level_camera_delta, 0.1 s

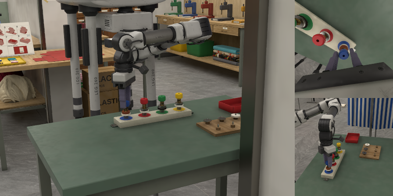R -91 418 1439, 0 100 0, -30 0 -95, 36. Base. Camera 500, -1 27 96, 100 3 0

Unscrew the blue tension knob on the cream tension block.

R500500500500502500505 B500500500
